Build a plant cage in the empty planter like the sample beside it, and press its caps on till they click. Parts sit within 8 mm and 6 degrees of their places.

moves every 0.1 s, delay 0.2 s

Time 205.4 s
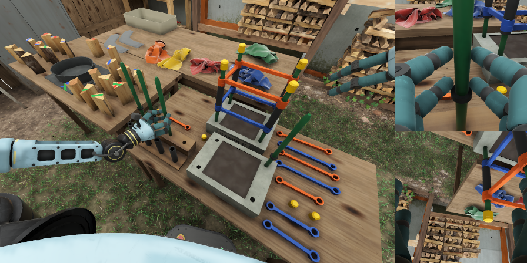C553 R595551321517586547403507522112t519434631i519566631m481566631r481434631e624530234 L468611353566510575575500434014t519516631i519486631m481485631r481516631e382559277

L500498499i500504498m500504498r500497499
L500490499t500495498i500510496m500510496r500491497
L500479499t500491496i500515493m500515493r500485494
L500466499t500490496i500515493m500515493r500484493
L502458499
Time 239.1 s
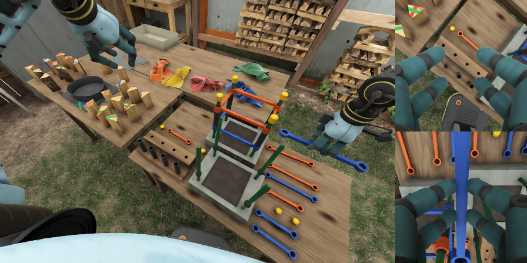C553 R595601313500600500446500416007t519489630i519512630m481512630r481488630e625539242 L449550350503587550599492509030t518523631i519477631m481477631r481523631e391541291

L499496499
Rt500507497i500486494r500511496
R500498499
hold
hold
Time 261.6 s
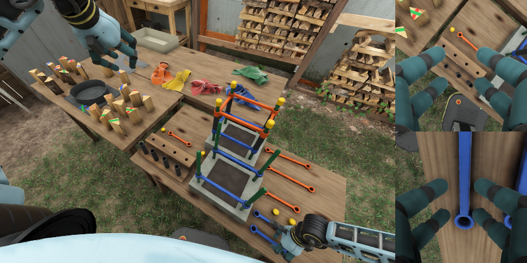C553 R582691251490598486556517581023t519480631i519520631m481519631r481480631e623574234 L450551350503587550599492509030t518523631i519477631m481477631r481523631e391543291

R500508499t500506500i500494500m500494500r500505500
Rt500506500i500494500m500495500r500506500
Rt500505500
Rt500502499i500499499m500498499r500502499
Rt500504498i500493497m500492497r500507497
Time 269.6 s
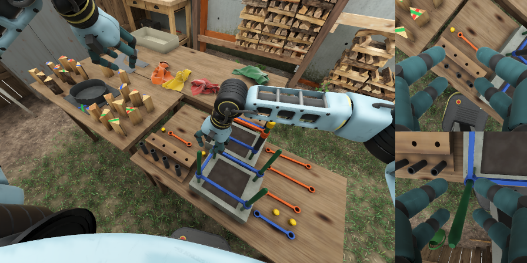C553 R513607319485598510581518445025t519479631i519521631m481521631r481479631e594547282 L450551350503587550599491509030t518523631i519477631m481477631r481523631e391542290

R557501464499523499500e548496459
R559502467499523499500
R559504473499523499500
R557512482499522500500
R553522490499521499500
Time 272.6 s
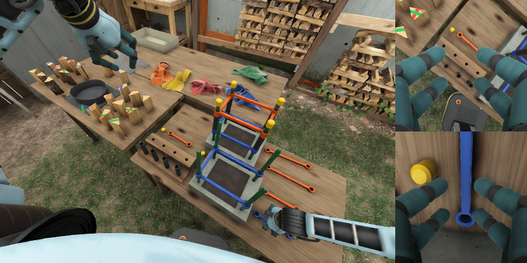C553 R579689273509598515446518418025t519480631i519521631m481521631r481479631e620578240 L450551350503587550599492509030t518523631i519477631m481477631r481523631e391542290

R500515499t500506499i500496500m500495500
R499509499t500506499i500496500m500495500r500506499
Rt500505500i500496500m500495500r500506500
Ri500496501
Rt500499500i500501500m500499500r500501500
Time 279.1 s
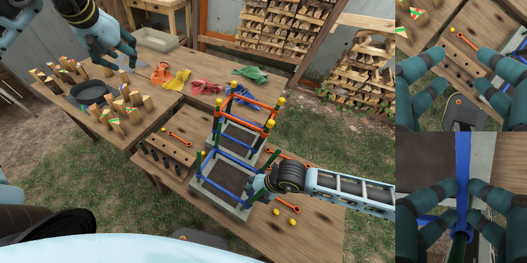C553 R555652292485599509584517449007t519490630i519513630m481512630r481489631e621568248 L449552350503587549599491510032t518524631i519476631m481476631r481524631e391542290

R500475499t500496500i500504500m500504500r500496500 L497552497488488493500t500502500
R500458499t500492500i500507500m500506500r500492500 L497560496486486492500m500499500r500501500
R500445499t500492500m500506500 L497564495485485491500
R500436499i500503500m500504500r500495500 L497565495485485491500
R500433499 L498565495485485491500
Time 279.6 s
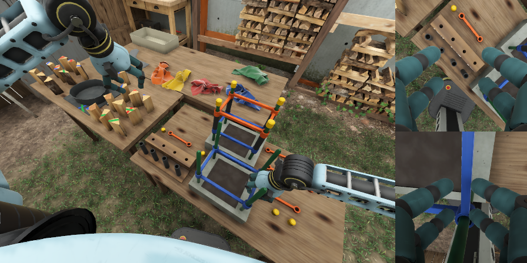C553 R555637292485598509584518448023t519481631i519521631m481519631r481481631e623563245 L448577349505595532594484531040t518528631i519472631m481472631r481528631e388548287

R500431499 L500565496485485491500
R501432500e503474498 L502565497485485491500
R510436504499500499500 L504565497485485491500
R522443509498500497500 L505565497485485491500
R536452516497500496500 L506565496485485491500
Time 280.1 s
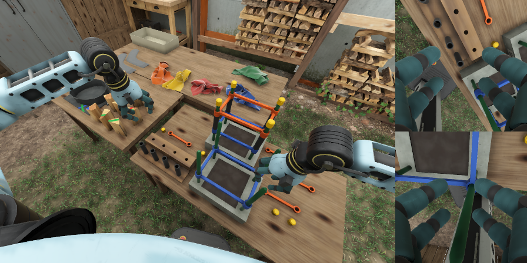C553 R556610293486599509584517448025t519479631i519521631m481520631r481480631e626553242 L449604348513598513583482554040t518528631i519472631m481472631r481528631e388555287

R546459521496500495500 L507565495485485491500
R552464524495500494500 L507565494485485491500
R554466525495500493500 L506565492485485491500e511521507
R552468524496500493500 L505565490485485492500e512521507
R548470522497500493500 L504564489486485492500
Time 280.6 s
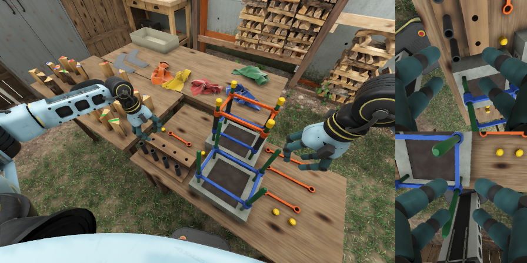C553 R575592302493600504585508447025t519479631i519521631m481521631r481480631e626548240 L452633345526596493566488574040t518528631i519472631m481472631r481528631e392564290

R538476517498500495500 L504561488487486492500
R527483511498500496500 L504556489488487492500
R514490506 L503544491490489494500
L502531493493492496500
L501516496
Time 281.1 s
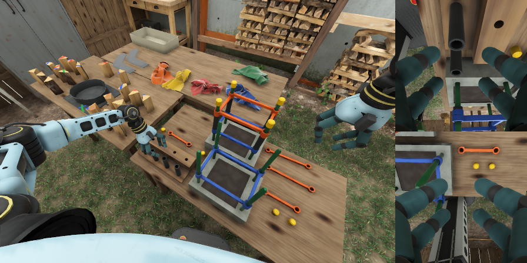C553 R590583309499600500585501447025t519479631i519521631m481521631r481480631e625545242 L454659340540590480548498588040t518528631i519472631m481472631r481528631e398575292

hold
hold
hold
L500508499
L499516499
L499524499
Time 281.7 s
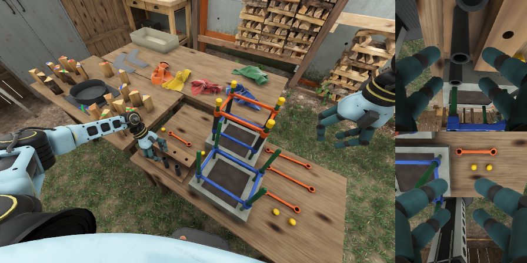C553 R591582309500600500585500447025t519479631i519521631m481521631r481480631e625545243 L454663340542588479545500589040t518528631i519472631m481472631r481528631e400578292

L499526500t500494500i500507500m500506500r500494500
L500524499t500488500i500513500m500512500r500488500
L500519499t500488500m500512500r500488500
L500511499t500497499i500506498m500506498r500495499
Lt500494498i500511496m500512496r500489497
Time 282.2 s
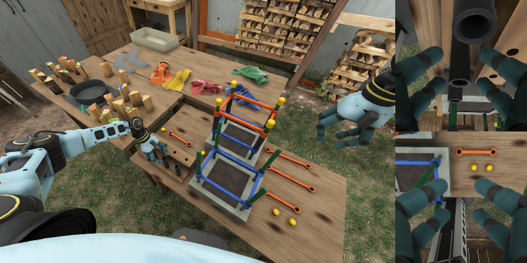C553 R591582309500600500585500447025t519479631i519521631m481521631r481480631e625545243 L454673340542588479545500589024t518520631i519479632m481479631r481521631e405583293

Lt500491496i500516493m500519492r500482493
R500500499 Lt500490496i500516493m500519492r500481492
Li500510495
L500498499t500498499i500504498
L500489499t500504502i500495503m500510497r500491497
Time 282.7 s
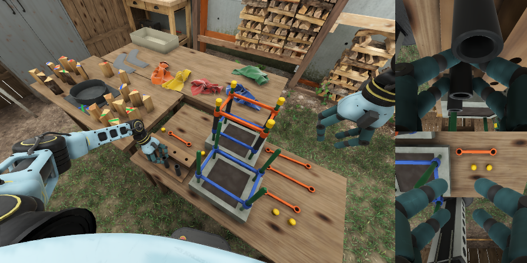C553 R591583309500600500585500447025t519479631i519521631m481521631r481480631e625545243 L454675340542588479545500589000t518509627i519496625m481482630r481518631e405584293

L500477499t500508503i500489504m500503499r500497499
L499462499
L500451498t500500499i500499500m500511497r500489497
L504444496500498499500t500492497i500510496m500518493r500482493
L508440493499495499500t500491497i500512495m500519493r500481493
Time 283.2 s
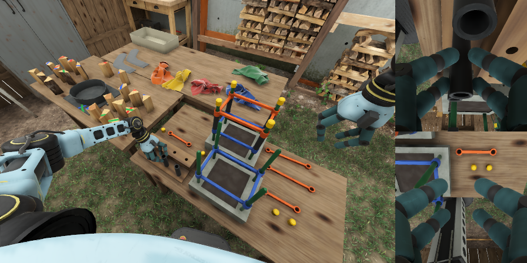C553 R591583309500600500585500447025t519479631i519521631m481521631r481480631e625545243 L454664340541589479545500589012t518516630i519488629m481482631r481519631e399578292

L513438490499493500500
L517437487499492500500t500498499i500504498
L522437484499492499500t500504502i500495502m500509497r500490497
L526439481499492499500t500508503i500489504m500503499r500497499
L529441479499492499500i500490504
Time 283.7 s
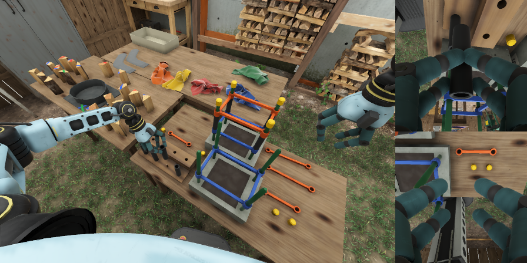C553 R591583309500600500585500447025t519479631i519521631m481521631r481480631e625545243 L459640337543589483537500593000t518509627i519496626m481482631r481518631e390567287

L531443478499492500500t500500499i500499500m500511496r500489496
L532443478499492499500t500493497i500511496m500518493r500482493e498484502
L532443477499492499500t500492496i500513494m500519492r500481492
L532443477499492499500t500495498i500509496
L532443477499492500500i500504498
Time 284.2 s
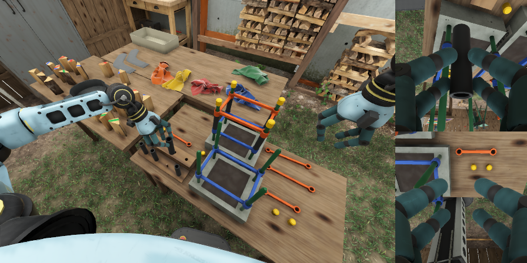C553 R591583309500600500585500447025t519479631i519521631m481521631r481480631e625545243 L473612327545588489523500597000t518510627i519495626m481482630r481518631e388560286

L532443477499492500500t500504502i500495502m500509497r500490497
L532445477500492499500t500508503i500489504m500503499r500497499
L533451477500492499500t500507503
L533460477500493499500t500499500i500499501m500511497r500489497
L529476479499494499500t500492497i500510496m500518493r500482493
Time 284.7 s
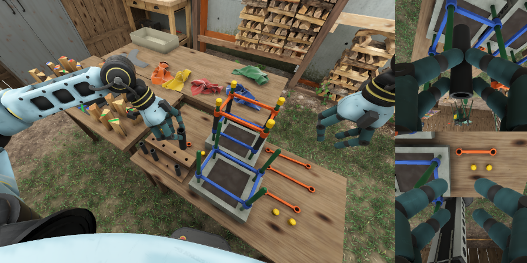C553 R591583309500600500585500447025t519479631i519521631m481521631r481480631e625545243 L486590319546589495512499599008t518514629i519490628m481482631r481519631e392555292

L522489484499496499500t500491497i500512495m500519493r500481493
L513498490t500495498
L505500495i500504498
L500500497500500500500t500504502i500495502m500509497r500490497
Lt500508503i500489504m500503499r500496499
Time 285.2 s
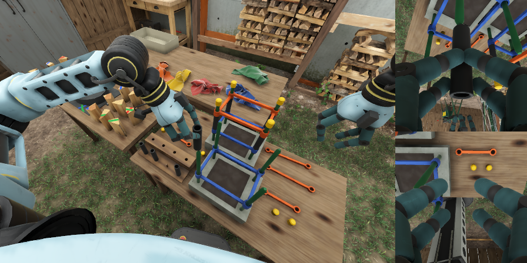C553 R591583309500600500585500447025t519479631i519521631m481521631r481480631e625545243 L496582312547588498505500600000t518509627i519496626m481483630r481519631e398554299

hold
Lt500500499i500499500m500510496r500489496
L500501499t500492497i500511496m500518493r500482493
L500507499t500491496i500513494m500519492r500481492
L500514499t500495498i500509496
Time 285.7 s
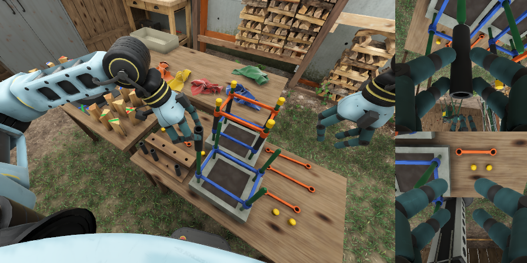C553 R591583309500600500585500447025t519479631i519521631m481521631r481480631e625545243 L496582312547588498505500600006t518512629i519491628m481482630r481518631e398554299

L500519499m500518493
L500522499t500504502i500495502m500509497r500491497
L499531499t500508503i500489504m500503499r500497499
L499540499i500490504
L499552499t501500500i500499501m500510497r500489497
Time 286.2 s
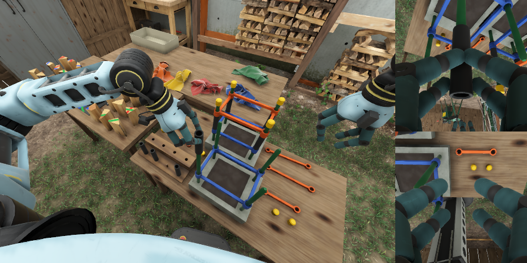C553 R591583309500600500585500447025t519479631i519521631m481521631r481480631e625545243 L497589312547588497505500600000t518511628i519494626m481482630r481519631e397557298

L499560498t500492497i500510495m500518493r500482493e498517494
L499564498i500513495m500519493r500481493
L499564499i500509496
L499558498i500504498
L499548498t500504501i500495502m500509497r500490497
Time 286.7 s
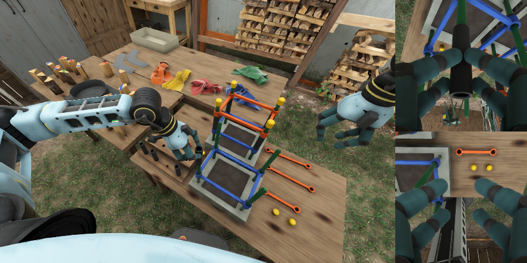C553 R591583309500600500585500447025t519479631i519521631m481521631r481480631e625545243 L497614312547588497505501600000t519509627i519496626m481482630r481518631e397565295

L499535498t500508503i500489504m500503499r500497499
L499523499
L499512499t500499500i500499500m500511496r500489496
Lt500492497i500510496m500518493r500482493
Lt500491496i500513494m500519492r500481492
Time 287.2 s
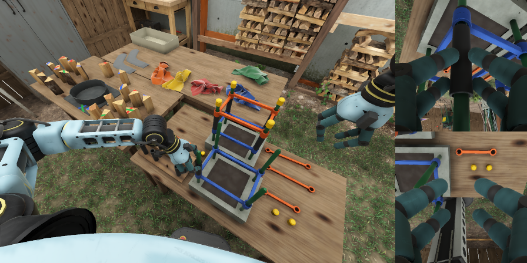C553 R591583309500600500585500447025t519479631i519521631m481521631r481480631e625545243 L497632312547588497505500600012t518516630i519488629m481482631r481519631e398571294

L500500499i500509496m500518493r500481493
Lt500498499i500504498m500518493
R501499499 Lt500501501i500499501m500514495r500486495
R507499497 L499499500t500505502i500494502m500509497r500491497
R515499494 L499497500t500513503i500484505m500498500r500502500
R525499490 L499488499t500517503i500478505m500491501r500509501
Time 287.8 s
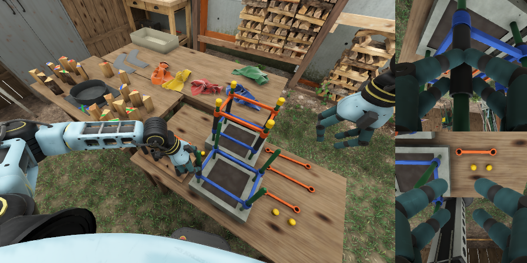C553 R591583309500600500585500447025t519479631i519521631m481521631r481480631e625545243 L497633312547588497505500600000t518510628i519495626m481482630r481518630e398571294

R533498487 L500476498t500514502m500490501r500510501
R536498486 L500459498m500491500
R534498486 L500447500i500495500m500496500r500504500
R527499489 L500439499r500501500e498477506
R518499493 L497439501500499500500
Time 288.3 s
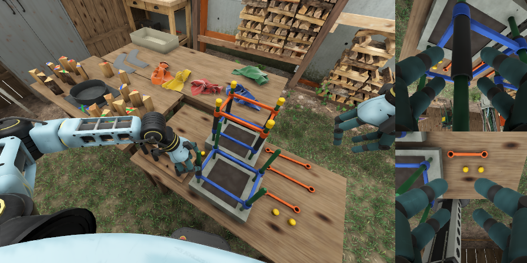C553 R603583305500600500585500447025t519479631i519521631m481521631r481480631e627546234 L497623312547588498505500600038t518528631i519474631m481472631r481528631e397567294

R510499496 L484455508500495500500
L470477517499490500500
L460504524499486500500
L456525526500483500500
R498499499 L458539526500482500500
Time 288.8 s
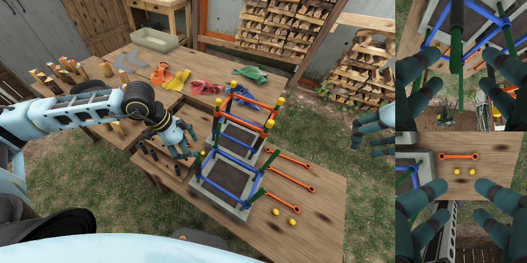C553 R610582303500600500585500447025t519479631i519521631m481521631r481480631e627547231 L490604316547588501497500600040t518528631i519472631m481472631r481528631e390559290

L461546525500481500500
L463549523500482500500
L463550522501482501500
L461550521501482501500
L460549520501481501500
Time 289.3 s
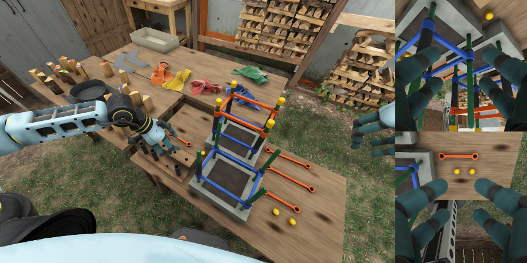C553 R610582303500600500585500447025t519479631i519521631m481521631r481480631e628547231 L473622327545588513470501596040t518528631i519472631m481472631r481528631e384560280

L459548519501481500500
L459548519501481500500
L459548519501481500500
L459547518500482500500
L460545517500483501500
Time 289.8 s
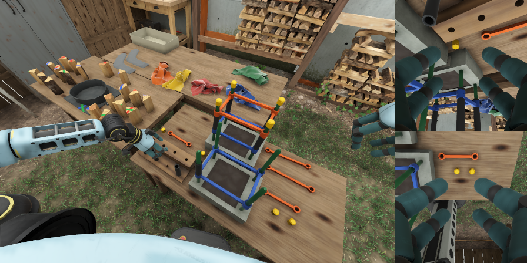C553 R610582303500600500585500447025t519479631i519521631m481521631r481480631e628547231 L454645338539588527443501582040t518528631i519472631m481472631r481528631e383562276

L464540516501484501500
L472532512501487501500e505508506
L481522508501491500500
L489511505500495500500
hold
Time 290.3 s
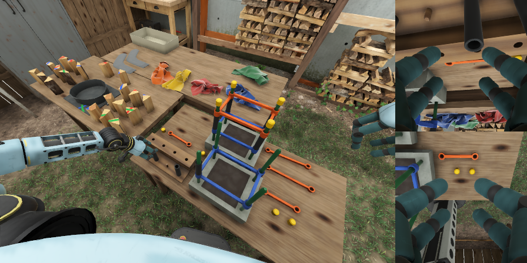C553 R610582303500600500585500447025t519479631i519521631m481521631r481480631e628547231 L440661344532588534427500569040t518528631i519472631m481472631r481528631e384566278

L499501500
hold
hold
L501507499
L501516499
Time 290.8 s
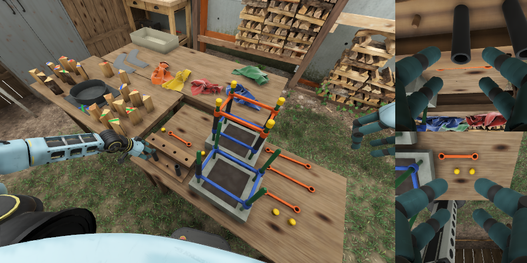C553 R610582303500600500585500447025t519479631i519521631m481521631r481480631e628547231 L438663345531588535425500567040t518528631i519472631m481472631r481528631e385567278

L501524499
L501527499501499500500t500494500i500506500m500506500r500493500
L500524499t500488500i500512500m500512500r500487500
L500519498t500488500i500512500m500512500
Lt500497499i500505499m500506499r500494498
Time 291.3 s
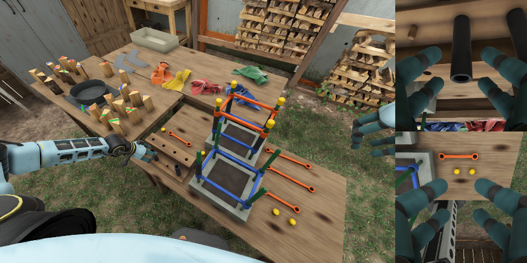C553 R610582303500600500585500447025t519479631i519521631m481521631r481480631e628547231 L439673345531588535425500566030t518523631i519477631m481477631r481523631e388572280

Lt500494497i500511496m500511496r500488495
L499502499t500491495i500516493m500518492r500482492
Lt500490496i500516493m500519492r500481492
Lt500494498i500510496
L500498499t500498500i500503499
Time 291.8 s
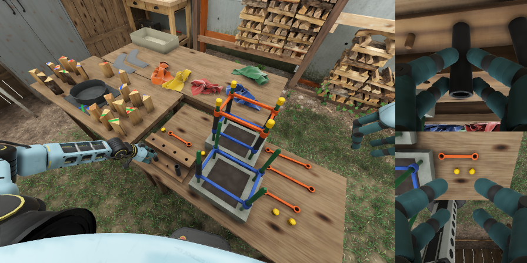C553 R610582303500600500585500447025t519479631i519521631m481521631r481480631e628547231 L439675345531588536425500566000t518509627i519496625m481482630r481518630e389574281

L500489499t500504502i500494503m500509497r500491497
L500477499t500508503i500489504m500503499r500497499
L501462499500501500500t500505502i500492503m500506498r500494498
L503453498t500498499i500503498m500514495r500486495
L516451496500505500500t500492497i500511495m500519493r500481493
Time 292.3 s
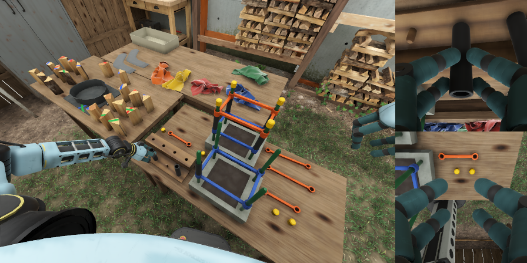C553 R610582303500600500585500447025t519479631i519521631m481521631r481480631e628547231 L439666345531588536425500566011t518515630i519488629m481481630r481519630e386570279

L530453492500510500500
L543457489500514500500
L549459488500516500500t500501500i500499501m500514495r500485495
L552460487499516499500t500507503i500490504m500504499r500496499
L553459487500516499500t500507502i500489504m500503499r500497499e509499516
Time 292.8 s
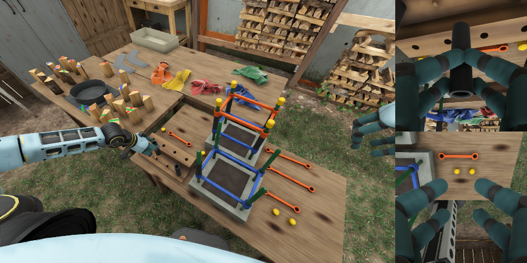C553 R610582303500600500585500447025t519479631i519521631m481521631r481480631e628547231 L452649342535588531435499576000t518509627i519496626m481482630r481518630e384564278

L552459487500515499500t500501501i500497501m500510497r500489497e511499519
L551458487500514500500t500494497i500509496m500517493r500482493
L549456488500513500500t500492497i500512495m500519493r500481493
L548455488500512500500
L548454489500511499500i500504499m500518493
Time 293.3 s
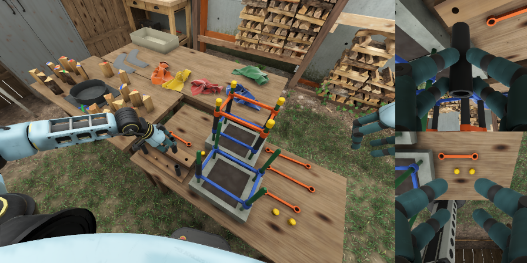C553 R610582303500600500585500447025t519479631i519521631m481521631r481480631e628547231 L475630336541588522453499588000t518509627i519495626m481482630r481517631e388564285

L548454489500511499500t500504502i500494502m500509497r500491497
L548454489500511500500t500508503i500489504m500503499r500497499
L547454489500511500500
L548454489500511500500t500500499i500499501m500510497r500489497e536490532
L548454489500511499500t500492497i500510496m500517494r500482493
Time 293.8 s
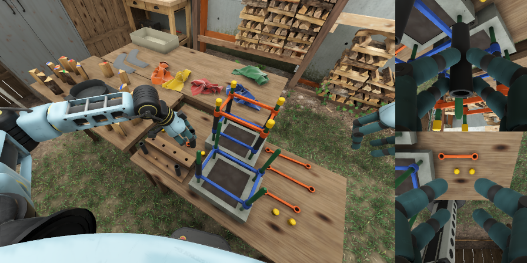C553 R610582303500600500585500447025t519479631i519521631m481521631r481480631e627547231 L496610332544589515469499595011t518515630i519488629m481482631r481519631e399564298

L549456488500511499500t500491497i500512495m500518493r500481493
L550458487500511499500t500495498r500482492
L553462486500511499500i500504498m500518493
L556467485500510499500t500504502i500495502m500509497r500491497
L558475483500509500500t500508503i500489504m500503499r500497499
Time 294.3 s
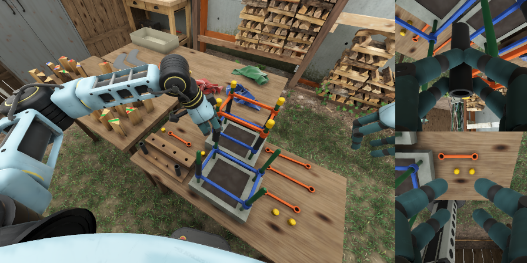C553 R610582303500600500585500447025t519479631i519521631m481521631r481480631e627547231 L518592327546588507485500599000t518509627i519496626m481482631r481517630e419558311

L560481481500508500500r500497499
L562488480500508499500t500501500i500499500m500510497r500490497
L562492480500507499500t500492497i500510495m500517493r500482493
L559495480500506499500i500513494m500519492r500481492
L553496482501505499500i500509496
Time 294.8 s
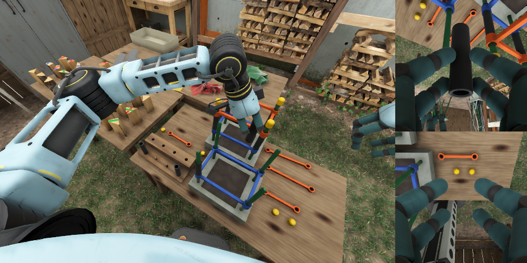C553 R610582303500600500585500447025t519479631i519521631m481521631r481480631e627547231 L545584319546589500498500600006t518513629i519490628m481482631r481517631e445553316

L541497486501504499500i500504499m500518493
L528498490501503499500t500504501i500494503m500509497r500491497
L515499495t500508502i500489504m500502499r500497499
Lt500507503
Lt500500501i500499500m500510497r500490496
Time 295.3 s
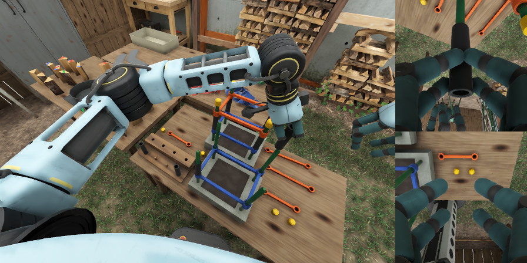C553 R610582303500600500585500447025t519479631i519521631m481521631r481480631e627547231 L562582314546589498504500600004t518512628i519492627m481482630r481518631e462551313

L498500499500500499500t500492497i500510496m500518493r500483493
Li500512495m500519493r500482493
L499499499
Li500504498
L499500499t500502501i500498501m500513496r500487496
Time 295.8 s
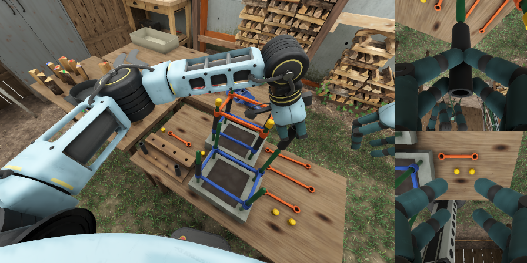C553 R610582303500600500585500447025t519479631i519521631m481521631r481480631e627547231 L563583314547588498505500600000t518509627i519496625m481483630r481517630e463551313

L500505499501500502500t500508503i500489504m500502499r500497499
L501511498501500503500r500497499
L502516498501500503500t500501501i500498501m500510497r500490497
L501520498t500493497i500510496m500518493r500483493
L499530499t500491497i500512495m500519493r500482493
L498540499
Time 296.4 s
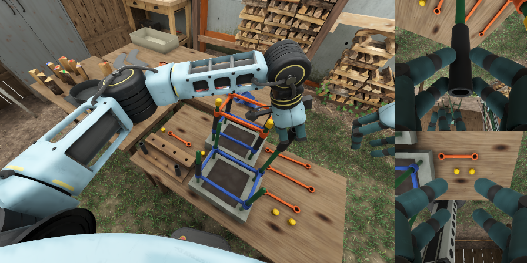C553 R610582303500600500585500447025t519479631i519521631m481521631r481480631e627547231 L564587313544590499505499600010t518514629i519488628m481482630r481517631e465552312

L498552499t500498499i500504498m500517493
L498560499t500504501i500495502m500508497r500491497
L498565499t500508503i500489504m500502499r500497499
L498565499
L498558498t500501500i500499501m500510497r500490497
